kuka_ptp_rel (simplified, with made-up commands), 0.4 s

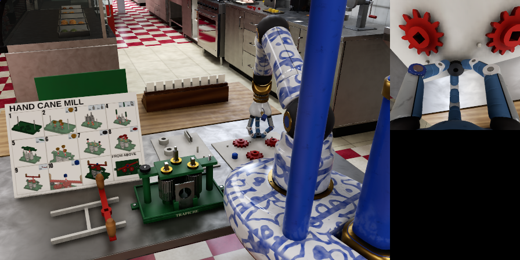R joints 26 59 -12 79 14 44 -68, 524 -302 23, 0 -1 -100, 90 44 -1, 23, tips 0 -19 145, 18 11 146, -17 8 146. Torso joints 581. Base. Camera -417 630 689, 75 -49 -44, -55 -83 -1

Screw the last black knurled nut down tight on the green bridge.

PTP_REL {A1 -0.25, A2 -4.27, A3 0.89, A4 3.47, A5 -1.67, A6 0.70, A7 -3.13}
GRIP(8.6)
SET_index({index_x -0.2, index_y -1.0, index_z -0.1})
SET_middle({middle_x -0.1, middle_y 1.0, middle_z 0.5})
